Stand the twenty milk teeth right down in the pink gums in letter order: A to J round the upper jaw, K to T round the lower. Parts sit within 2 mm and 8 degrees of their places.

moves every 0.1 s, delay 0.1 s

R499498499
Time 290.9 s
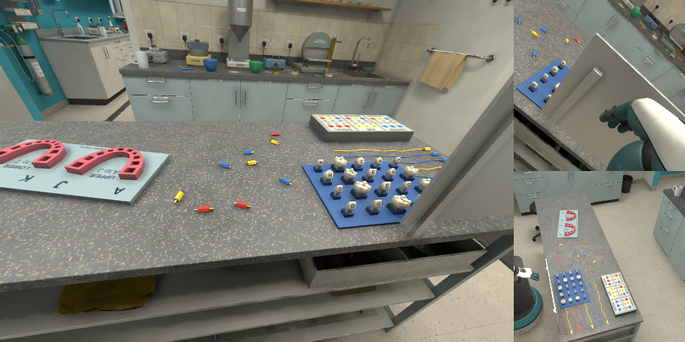C536 R608510288500600500474500597096t515488623i521606624m504606625r487607622l472604602e619523215 E485521

R499496498
R499490497e503496501
R499483496501500500500e506489501
R500476496e506482499
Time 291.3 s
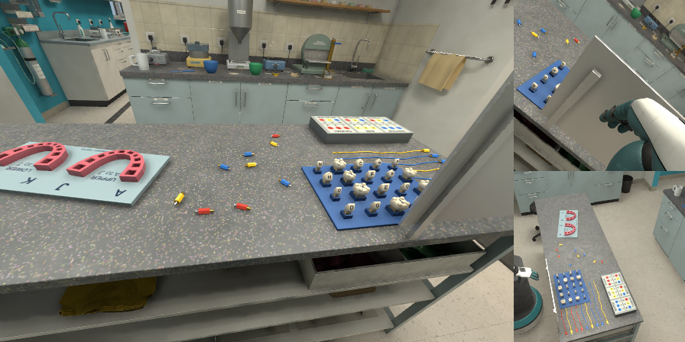C535 R608510289500600501474499597096t515488623i521606624m504606625r487607622l472604602e618523215 E485521

R500473498e502474497
R499472499e501472495
R498474499e502475497
R498477500e505480500
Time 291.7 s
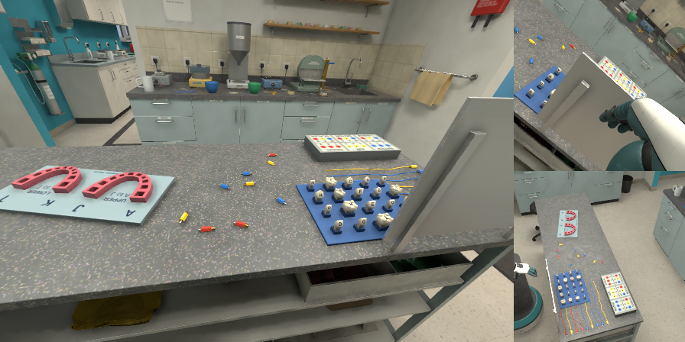C532 R606511295500600501474499597096t515488623i521606624m504606625r487607622l472604602e617524220 E485521

R499477500e505479500
R499477501e505480500
R499476501e504478500
R498477501e504479500
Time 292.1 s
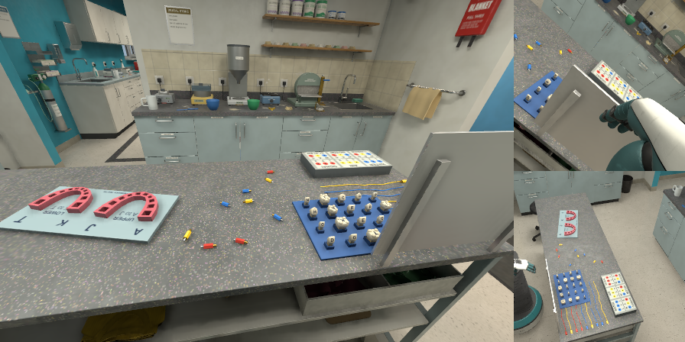C529 R604514301499600501474499596096t515488623i521606624m504606625r487607622l472604602e616525224 E485521

R498478501e504480500
R498479501e504481501
R498479501e503480500
R498481502e504482502
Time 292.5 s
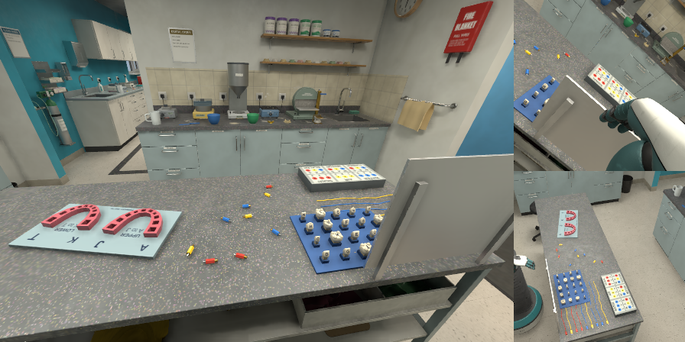C527 R603516307500600501473499596096t515488623i521606624m504606625r487607622l472604602e615525229 E485521

R498486502e508492507
R498493502e508499508
Re504503506
hold
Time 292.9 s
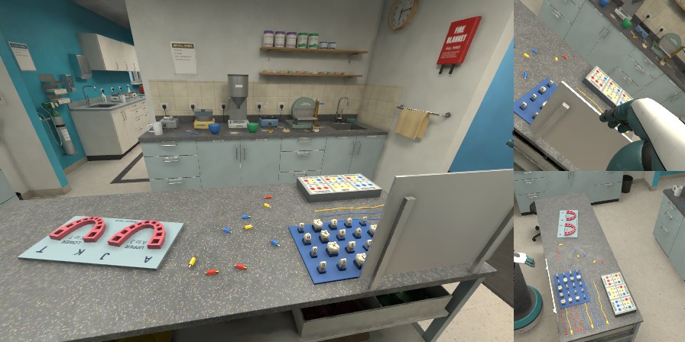C525 R602519311499600501473499596096t515488623i521606624m504606625r487607622l472604602e617527233 E485521

hold
R498497500
E499500
E485507
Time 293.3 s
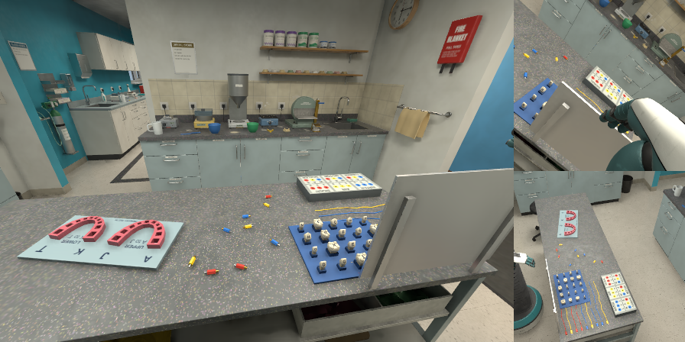C525 R601519311500600501473499596096t515488623i521606624m504606625r487607622l472604602e617527233 E485521

R499498500499500500500 E458521
E426536
E404547
E402548
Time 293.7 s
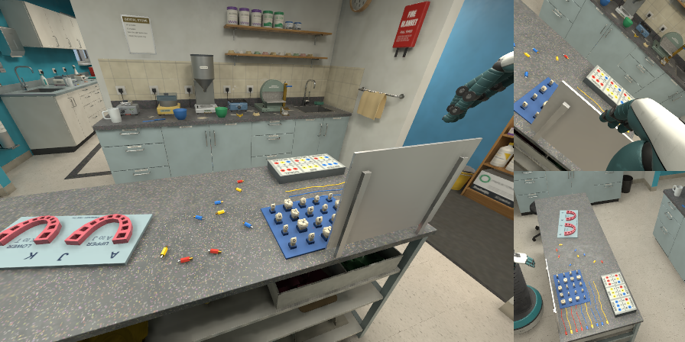C531 R583517330500600500455500589096t515488623i521606624m504606625r487607622l472604602e613525256 E473526

E421538
hold
hold
hold
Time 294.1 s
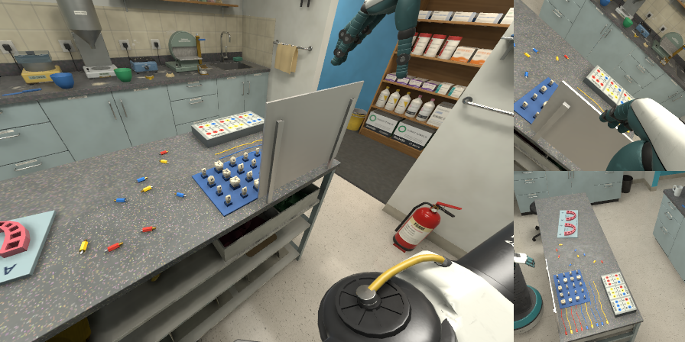C538 R547514353500600500429500571096t515488623i521606624m504606625r487607622l472604602e599522293 E455535

hold
hold
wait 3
B499499501
B498497502
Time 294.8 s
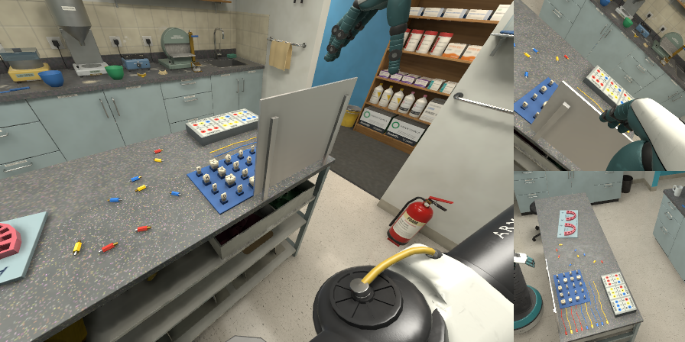C539 R546514354500600500428500570096t515488623i521606624m504606625r487607622l472604602e598522294 E454535

B498495502
B497494503
B496492504
R498498499 B495491505
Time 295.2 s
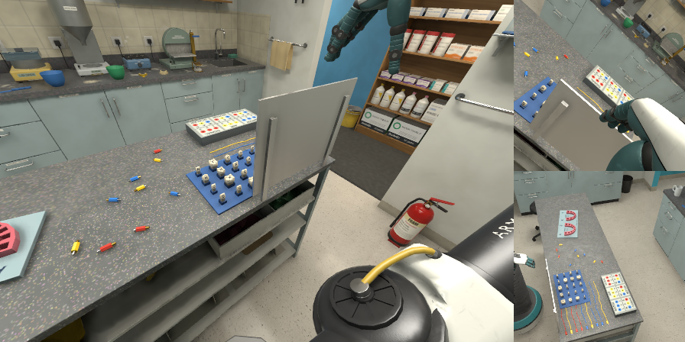C539 R546514354500600500428500570096t515488623i521606624m504606625r487607622l472604602e598522294 E454535

B494489506
B493487507
B492486508
B491485508
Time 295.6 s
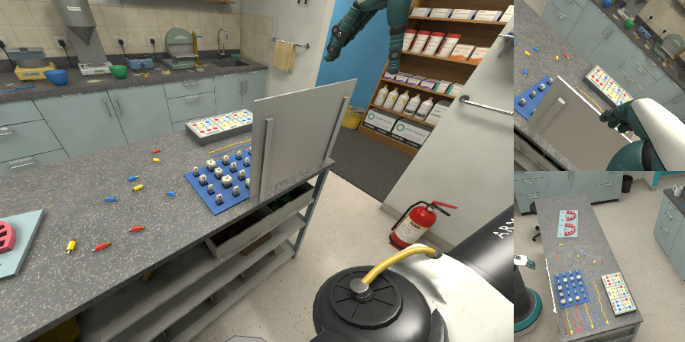C539 R546514354500600500428500570096t515488623i521606624m504606625r487607622l472604602e598522294 E454535

B491483509
B490481510
B489480511
B488479512
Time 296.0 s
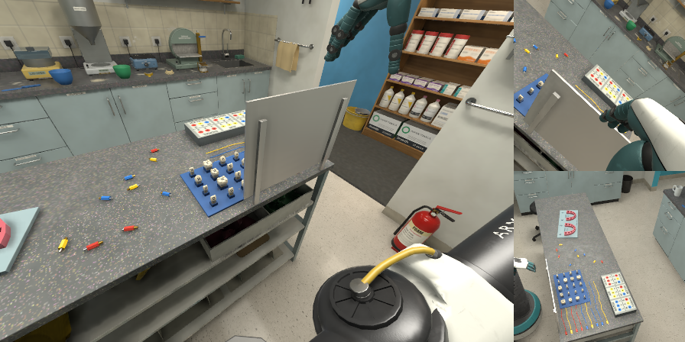C539 R546514354500600500428500570096t515488623i521606624m504606625r487607622l472604602e597522293 E454535

B488477512
B487476513
B486474514
B486473515
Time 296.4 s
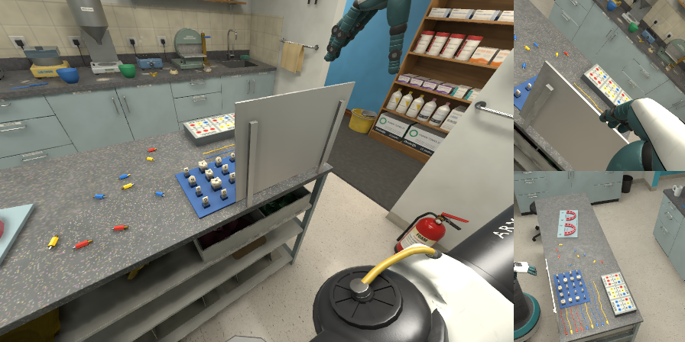C539 R546514354500600500428500570096t515488623i521606624m504606625r487607622l472604602e597522293 E454535

B485472515
B484471515
B484469516
B484469517
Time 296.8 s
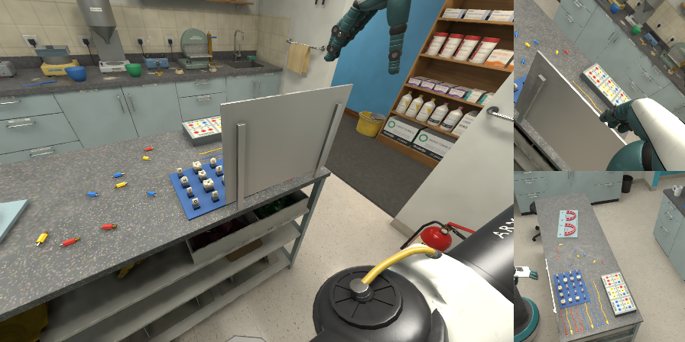C539 R546514354500600500428500570096t515488623i521606624m504606625r487607622l472604602e597522293 E454535

B483468518
B482467518
B481465519
B481464519
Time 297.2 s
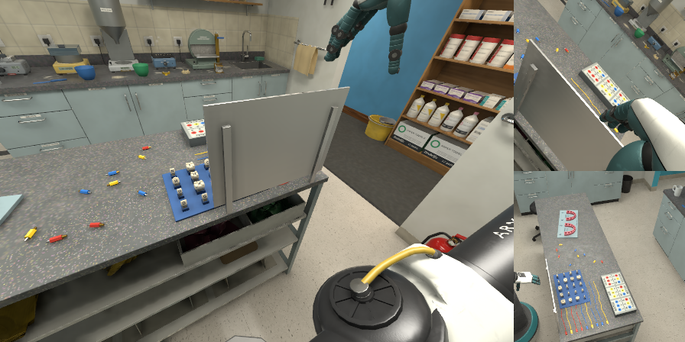C539 R545514354500600500428500570096t515488623i521606624m504606625r487607622l472604602e597522293 E454535

B481463519
B481463519
B480463520
B480462521
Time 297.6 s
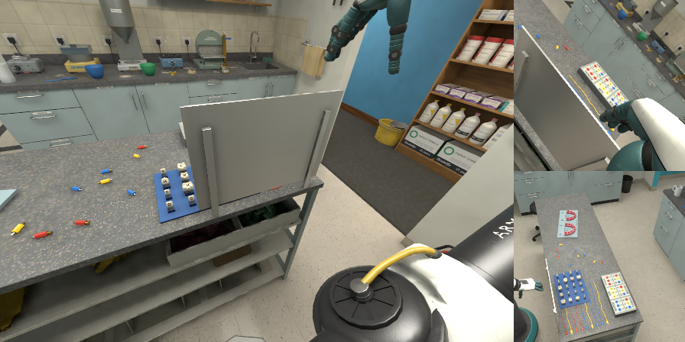C539 R546514354500600500428500570096t515488623i521606624m504606625r487607622l472604602e596522293 E454535

B480461521
B479461521
B478460521
B479460521
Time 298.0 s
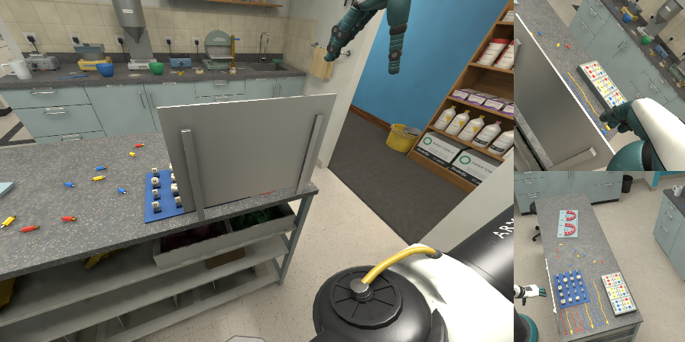C539 R546514354500600500428500570096t515488623i521606624m504606625r487607622l472604602e598522294 E454535

B479460522
B479460522
B479459522
B479459522
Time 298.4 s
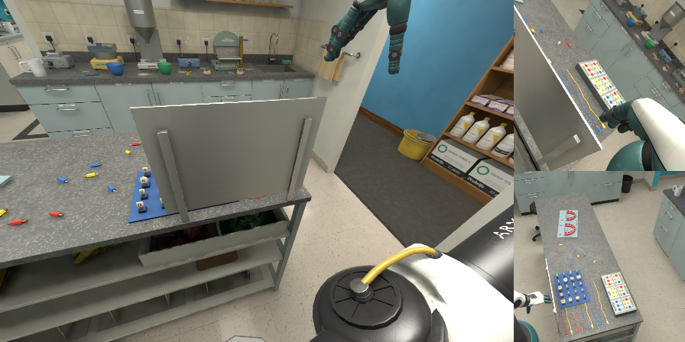C539 R545514354500600500428500570096t515488623i521606624m504606625r487607622l472604602e596522292 E454535

B478460522
B478459522
B479459522
B479460521
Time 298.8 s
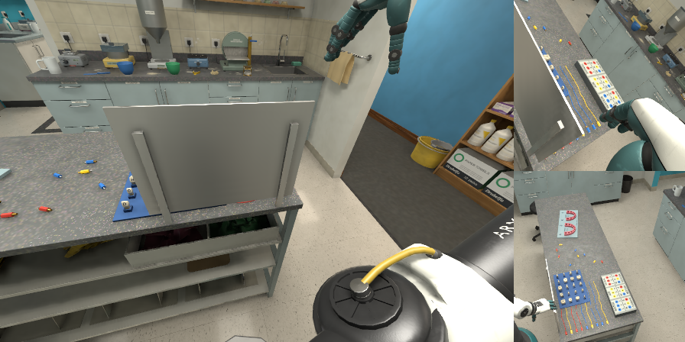C539 R545514354500600500428500570096t515488623i521606624m504606625r487607622l472604602e596522293 E454535

B479460521
B479461521
B479460522
B480461521
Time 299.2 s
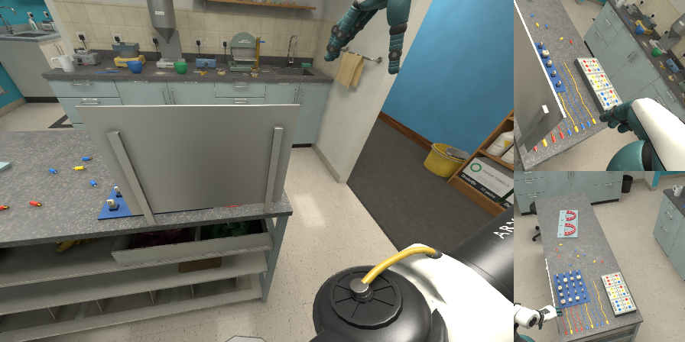C539 R545514354500600500428500570096t515488623i521606624m504606625r487607622l472604602e596522292 E454535

B480462520
B480462520
B480462520
B481464520
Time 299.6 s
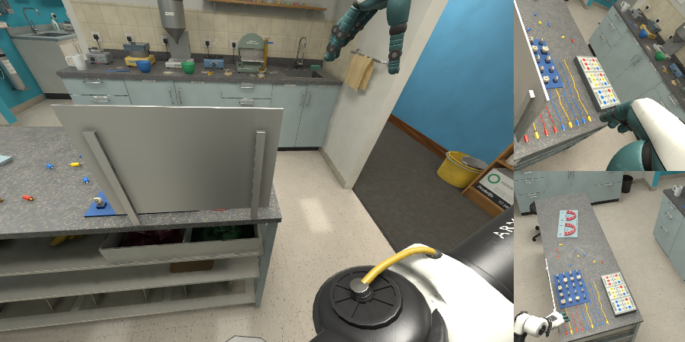C539 R545514354500600500428500570096t515488623i521606624m504606625r487607622l472604602e596522293 E454535

B481465520
B481465519
B482466518
B482467518
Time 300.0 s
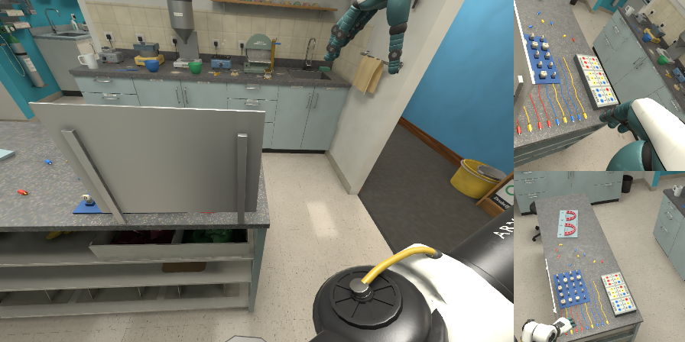C539 R545514354500600500428500570096t515488623i521606624m504606625r487607622l472604602e596522293 E454535

B483468517
B484469516
B484470516
B485472516
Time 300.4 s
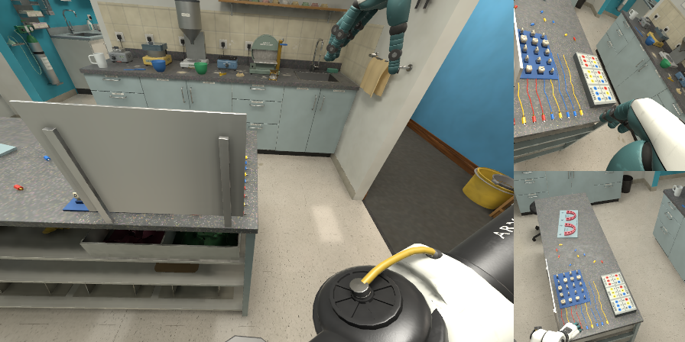C539 R545514354500600500428500570096t515488623i521606624m504606625r487607622l472604602e596522293 E454535

B485473515
B486474514
B487475513
B487476513
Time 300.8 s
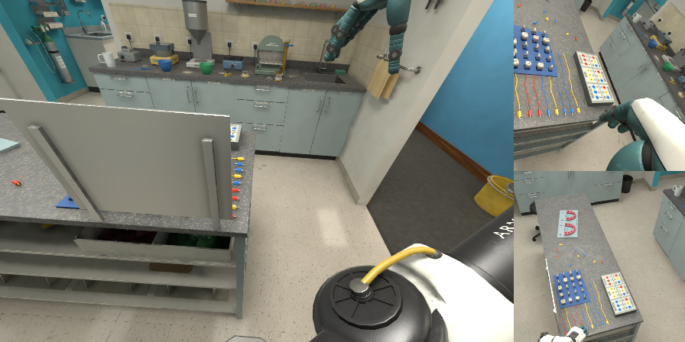C539 R545514354500600500428500570096t515488623i521606624m504606625r487607622l472604602e596522293 E454535

B488478512
B489479511
B490481510
B490482510
